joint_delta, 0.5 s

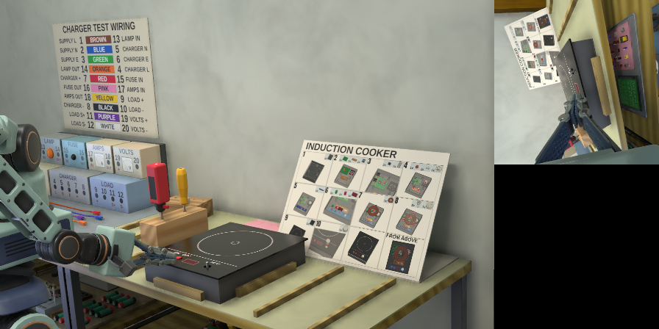R joints 142 62 35 139 58 34 -86, 222 -263 94, 93 0 -37, -37 0 -93, 0. Torso joints 379. Base. Camera -723 -1419 613, 71 67 -21, 67 -74 -7

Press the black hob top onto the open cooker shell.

R419263598574593387643500 B500500500
